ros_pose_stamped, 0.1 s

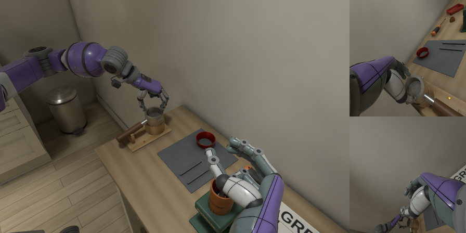R 518 -243 370, 0 100 0, 98 0 -17, 30, tips 15 24 124, 24 69 125, 6 70 125, -10 40 66. L 569 204 118, 2 0 -100, -94 34 -2, 50, tips 15 -15 124, 24 -80 125, 6 -79 125, -10 -40 66. Base. Camera 346 -409 646, 34 67 -66, 89 -46 -1
right_pose: {position: {x: 0.5180, y: -0.2432, z: 0.3699}, orientation: {x: -0.541, y: -0.455, z: -0.454, w: 0.542}}
right_gripper: {position: 0.0303}
right_thumb: {thumb_x: 0.0153, thumb_y: 0.0241, thumb_z: 0.1241}
right_index: {index_x: 0.0241, index_y: 0.0691, index_z: 0.1254}
right_middle: {middle_x: 0.0063, middle_y: 0.0697, middle_z: 0.1249}
right_ring: {ring_x: -0.0098, ring_y: 0.0401, ring_z: 0.0659}
left_pose: {position: {x: 0.5691, y: 0.2037, z: 0.1179}, orientation: {x: -0.574, y: 0.819, z: -0.006, w: 0.006}}
left_gripper: {position: 0.0500}
left_thumb: {thumb_x: 0.0151, thumb_y: -0.0145, thumb_z: 0.1243}
left_index: {index_x: 0.0237, index_y: -0.0796, index_z: 0.1255}
left_middle: {middle_x: 0.0062, middle_y: -0.0794, middle_z: 0.1250}
left_ring: {ring_x: -0.0102, ring_y: -0.0404, ring_z: 0.0664}
base: {forward: 0.0000, left: 0.0000, turn_left: 0.000}

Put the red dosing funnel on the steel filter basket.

right_pose: {position: {x: 0.5177, y: -0.2431, z: 0.3699}, orientation: {x: -0.541, y: -0.455, z: -0.454, w: 0.542}}
right_gripper: {position: 0.0299}
right_thumb: {thumb_x: 0.0154, thumb_y: 0.0241, thumb_z: 0.1241}
right_index: {index_x: 0.0243, index_y: 0.0694, index_z: 0.1252}
right_middle: {middle_x: 0.0063, middle_y: 0.0694, middle_z: 0.1248}
right_ring: {ring_x: -0.0097, ring_y: 0.0399, ring_z: 0.0652}
left_pose: {position: {x: 0.5811, y: 0.1890, z: 0.1219}, orientation: {x: -0.579, y: 0.815, z: -0.006, w: 0.006}}
left_gripper: {position: 0.0675}
left_thumb: {thumb_x: 0.0151, thumb_y: -0.0029, thumb_z: 0.1243}
left_index: {index_x: 0.0237, index_y: -0.0903, index_z: 0.1255}
left_middle: {middle_x: 0.0062, middle_y: -0.0906, middle_z: 0.1251}
left_ring: {ring_x: -0.0102, ring_y: -0.0404, ring_z: 0.0665}
base: {forward: 0.0000, left: 0.0001, turn_left: 0.000}
